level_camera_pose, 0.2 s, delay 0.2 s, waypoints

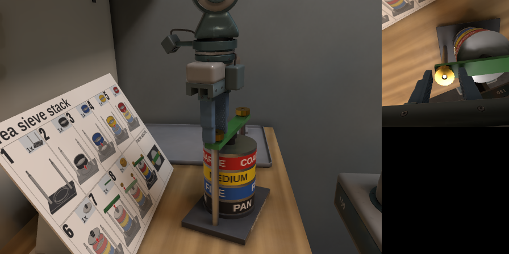R 37 190 500, 0 100 0, 49 0 87, 40. Base. Camera 397, -1 34 94, 100 3 0
R509547375500600500549500587040 B500500500

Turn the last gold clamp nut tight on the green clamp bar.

R509547375500600499466501594040 B500500501
